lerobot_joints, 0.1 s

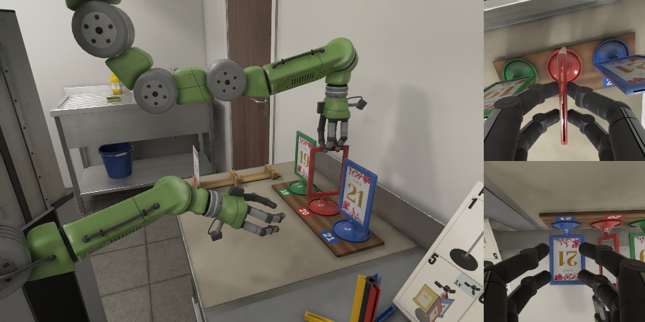R joints -52 -20 29 86 135 42 117, 474 165 120, 79 46 -41, -50 86 0, 33, tips 18 -24 146, 18 25 147, -18 24 147, -18 -24 146. L joints 21 35 49 21 49 -133 136, 614 408 221, 0 0 -100, 32 -95 0, 3, tips 18 7 146, 18 -12 146, -18 -10 146, -18 9 146. Torso joints 815. Base. Camera 540 -463 541, -20 90 -40, 98 21 -2
{"right_j1.pos": -51.7, "right_j2.pos": -20.1, "right_j3.pos": 29.5, "right_j4.pos": 86.1, "right_j5.pos": 134.6, "right_j6.pos": 42.2, "right_j7.pos": 117.1, "right_grip.pos": 26, "right_thumb_x.pos": 18.4, "right_thumb_y.pos": -24.1, "right_thumb_z.pos": 146.5, "right_index_x.pos": 18.4, "right_index_y.pos": 24.5, "right_index_z.pos": 146.7, "right_middle_x.pos": -18.4, "right_middle_y.pos": 24.1, "right_middle_z.pos": 146.6, "right_ring_x.pos": -18.4, "right_ring_y.pos": -24.2, "right_ring_z.pos": 146.2, "left_j1.pos": 21.4, "left_j2.pos": 34.9, "left_j3.pos": 49.4, "left_j4.pos": 21.0, "left_j5.pos": 48.8, "left_j6.pos": -132.9, "left_j7.pos": 136.2, "left_grip.pos": 2, "left_thumb_x.pos": 18.4, "left_thumb_y.pos": 7.3, "left_thumb_z.pos": 146.5, "left_index_x.pos": 18.4, "left_index_y.pos": -11.5, "left_index_z.pos": 146.4, "left_middle_x.pos": -18.4, "left_middle_y.pos": -9.9, "left_middle_z.pos": 146.0, "left_ring_x.pos": -18.4, "left_ring_y.pos": 9.1, "left_ring_z.pos": 146.1, "t1.pos": 815.0, "forward.pos": 0.0, "left.pos": 0.0, "turn_left.pos": 0.0}

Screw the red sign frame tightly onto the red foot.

{"right_j1.pos": -51.8, "right_j2.pos": -20.5, "right_j3.pos": 30.5, "right_j4.pos": 85.3, "right_j5.pos": 134.5, "right_j6.pos": 42.0, "right_j7.pos": 117.4, "right_grip.pos": 26, "right_thumb_x.pos": 18.4, "right_thumb_y.pos": -24.1, "right_thumb_z.pos": 146.0, "right_index_x.pos": 18.4, "right_index_y.pos": 24.0, "right_index_z.pos": 146.6, "right_middle_x.pos": -18.4, "right_middle_y.pos": 24.2, "right_middle_z.pos": 146.6, "right_ring_x.pos": -18.4, "right_ring_y.pos": -23.6, "right_ring_z.pos": 146.6, "left_j1.pos": 21.5, "left_j2.pos": 35.0, "left_j3.pos": 45.9, "left_j4.pos": 25.9, "left_j5.pos": 50.8, "left_j6.pos": -135.7, "left_j7.pos": 110.5, "left_grip.pos": 0, "left_thumb_x.pos": 18.3, "left_thumb_y.pos": -15.1, "left_thumb_z.pos": 133.8, "left_index_x.pos": 18.4, "left_index_y.pos": 21.6, "left_index_z.pos": 127.7, "left_middle_x.pos": -18.4, "left_middle_y.pos": 20.6, "left_middle_z.pos": 128.4, "left_ring_x.pos": -18.4, "left_ring_y.pos": -21.1, "left_ring_z.pos": 128.5, "t1.pos": 815.5, "forward.pos": 0.1, "left.pos": 0.0, "turn_left.pos": 0.0}
